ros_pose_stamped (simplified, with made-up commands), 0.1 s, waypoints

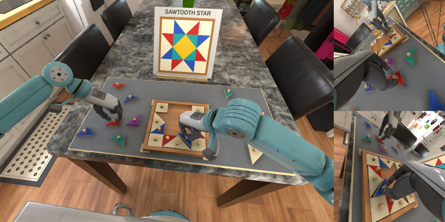R 385 -27 967, 2 1 -100, 65 76 2, 1, tips 16 35 124, 17 56 125, 7 45 63. L 428 253 957, 0 0 -100, -17 98 0, 10, tips 16 -29 124, 15 -65 125, 6 -43 74. Base. Camera 123 10 1418, 62 8 -78, 13 -99 0
right_pose: {position: {x: 0.3846, y: -0.0272, z: 0.9674}, orientation: {x: 0.349, y: 0.937, z: 0.009, w: 0.006}}
right_gripper: {position: 0.0008}
right_thumb: {thumb_x: 0.0156, thumb_y: 0.0347, thumb_z: 0.1239}
right_index: {index_x: 0.0169, index_y: 0.0561, index_z: 0.1252}
right_middle: {middle_x: 0.0068, middle_y: 0.0450, middle_z: 0.0628}
left_pose: {position: {x: 0.4279, y: 0.2526, z: 0.9573}, orientation: {x: 0.087, y: -0.996, z: 0.002, w: 0.001}}
left_gripper: {position: 0.0100}
left_thumb: {thumb_x: 0.0155, thumb_y: -0.0290, thumb_z: 0.1237}
left_index: {index_x: 0.0152, index_y: -0.0647, index_z: 0.1252}
left_middle: {middle_x: 0.0060, middle_y: -0.0433, middle_z: 0.0739}
base: {forward: 0.0000, left: 0.0000, turn_left: 0.000}

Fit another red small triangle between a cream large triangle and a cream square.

right_pose: {position: {x: 0.3828, y: -0.0295, z: 0.9574}, orientation: {x: 0.350, y: 0.937, z: 0.009, w: 0.006}}
right_gripper: {position: 0.0000}
right_thumb: {thumb_x: 0.0173, thumb_y: 0.0476, thumb_z: 0.1199}
right_index: {index_x: 0.0186, index_y: 0.0433, index_z: 0.1204}
right_middle: {middle_x: 0.0068, middle_y: 0.0450, middle_z: 0.0627}
left_pose: {position: {x: 0.4279, y: 0.2526, z: 0.9493}, orientation: {x: 0.087, y: -0.996, z: 0.002, w: 0.001}}
left_gripper: {position: 0.0094}
left_thumb: {thumb_x: 0.0156, thumb_y: -0.0288, thumb_z: 0.1238}
left_index: {index_x: 0.0150, index_y: -0.0645, index_z: 0.1251}
left_middle: {middle_x: 0.0068, middle_y: -0.0430, middle_z: 0.0734}
base: {forward: -0.0005, left: 0.0005, turn_left: 0.000}
